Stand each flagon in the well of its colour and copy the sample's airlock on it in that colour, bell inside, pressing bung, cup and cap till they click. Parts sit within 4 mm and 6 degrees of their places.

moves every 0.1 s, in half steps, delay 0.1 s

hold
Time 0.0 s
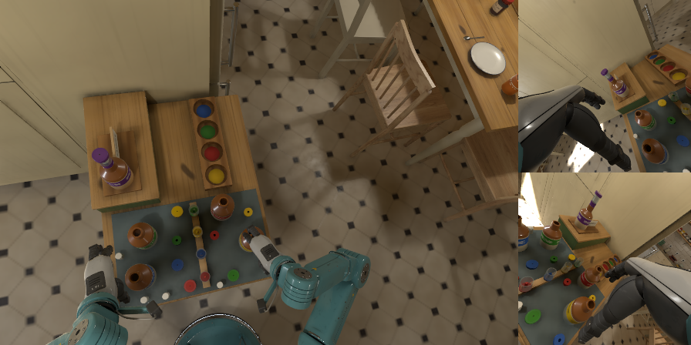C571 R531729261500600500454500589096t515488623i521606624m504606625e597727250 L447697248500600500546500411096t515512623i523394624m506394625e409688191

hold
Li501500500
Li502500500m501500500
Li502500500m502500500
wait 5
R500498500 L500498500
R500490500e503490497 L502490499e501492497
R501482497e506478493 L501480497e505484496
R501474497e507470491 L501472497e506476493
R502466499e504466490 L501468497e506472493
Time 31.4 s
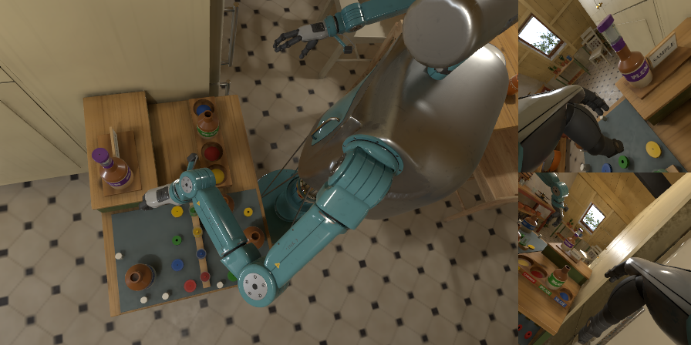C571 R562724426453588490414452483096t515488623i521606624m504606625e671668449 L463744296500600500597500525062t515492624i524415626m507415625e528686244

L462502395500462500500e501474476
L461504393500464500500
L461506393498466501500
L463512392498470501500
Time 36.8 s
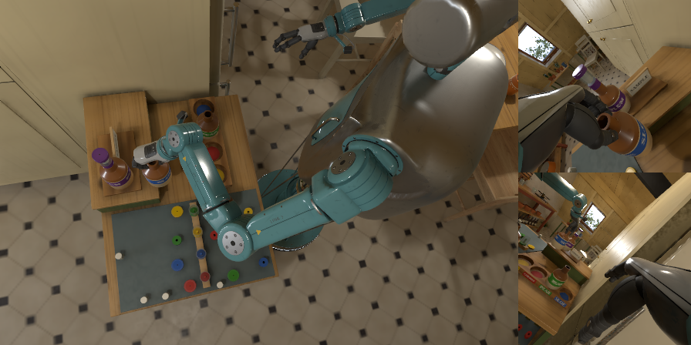C571 R562724426453588490414452483096t515488623i521606624m504606625e671669449 L455736330500600500599500515025t515474624i524435626m506434625e517693270

L511494597502522499500e490504565
L511496595502522499500e490502565
L511496595501522502500e492498566
L511498597501522502500e494496569
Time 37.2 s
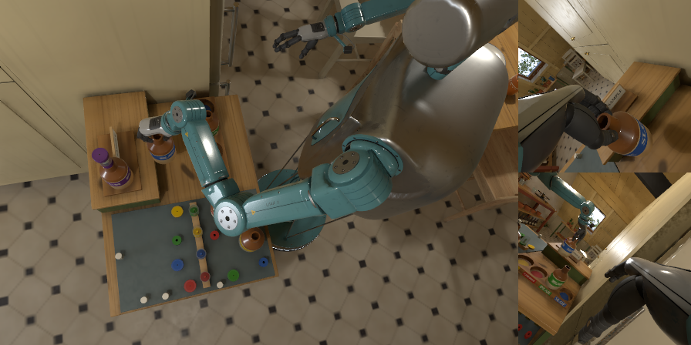C571 R562724426453588490414452483096t515488623i521606624m504606625e671669449 L458737353501600500600499496025t515474624i524435626m506434625e514694287

L514498598503522501500e496492571
L515502595502522499500e498490570
L517502595500520500500e502488573
L519504594501520502500e504486574
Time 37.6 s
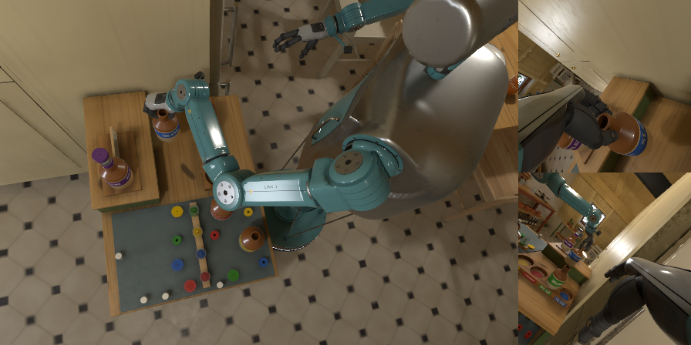C571 R562724426453588490414452483096t515488623i521606624m504606625e671668449 L460738371501600500598500482025t515474624i524435626m506434625e514693299

L523506594501518502500e509484574
L527508593501518502500
L534512588502516499500
L544516581502514499500
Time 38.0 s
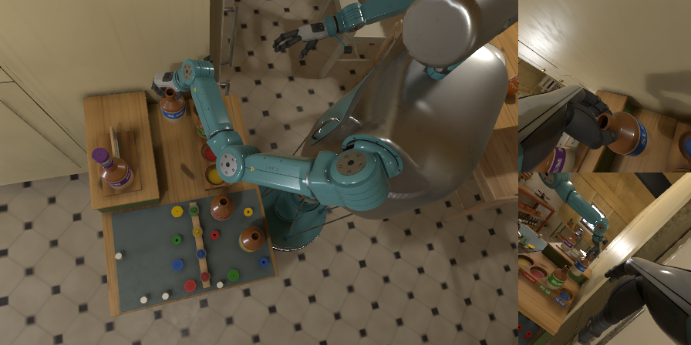C571 R562724426453588490414452483096t515488623i521606624m504606625e671669449 L465740390500600500595500469025t515474624i524435626m506434625e516690315

L554522569500514500500
L562524552501512502500
L566524534503508501500
L569526515502506499500
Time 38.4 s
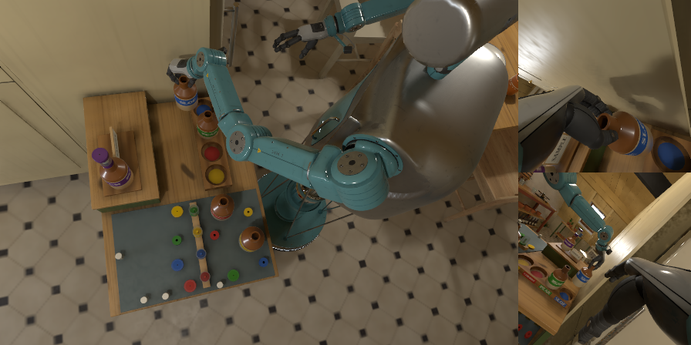C571 R562724426453588490414452483096t515488623i521606624m504606625e671669449 L475746405500600500591500460025t515474624i524435626m507434625e523688326

L559520502
L543512495
L524504497
L512500497
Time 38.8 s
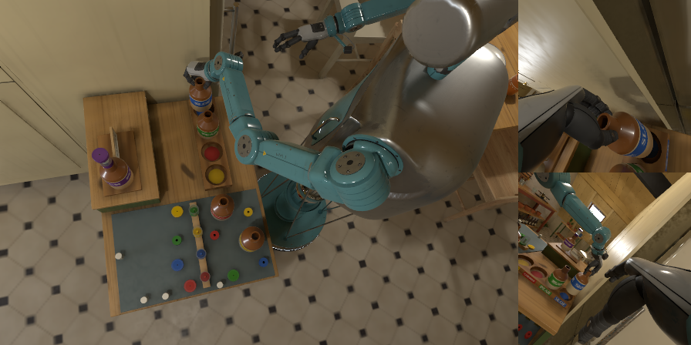C571 R562724426453588490414452483096t515488623i521606624m504606625e671668449 L487751406500600501590500457025t515474624i524435626m507434625e528693325

hold
hold
hold
hold
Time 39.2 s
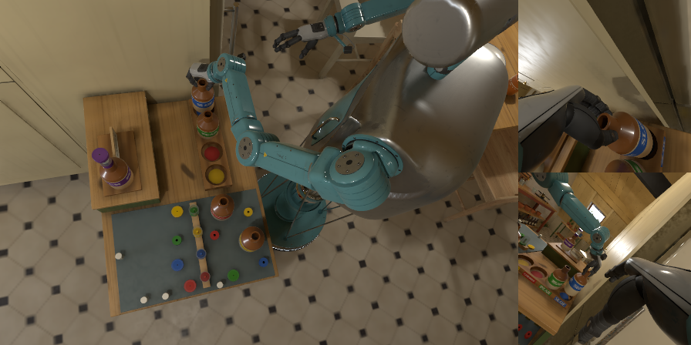C571 R562724426453588490414452483096t515488623i521606624m504606625e671668449 L489751406500600501590500457025t515474624i524435626m507434625e528694324

hold
hold
L503504501498500501500
L504516500e501496508
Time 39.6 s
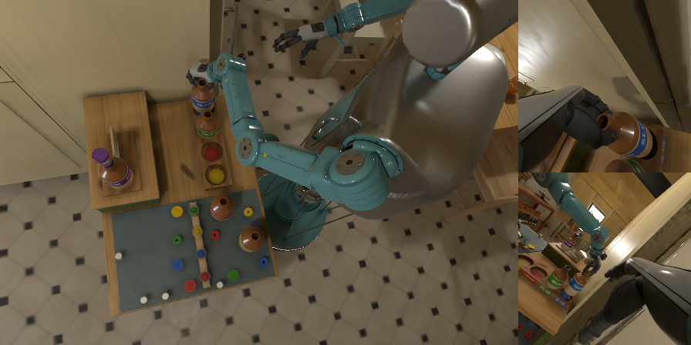C571 R562724426453588490414452483096t515488623i521606624m504606625e671668449 L489751406500600501590500457025t515474624i524435626m507434625e528694324

L504526500499500503500e499494507
L503530501e495492509
L501532502e496490510
L500532500e496490512
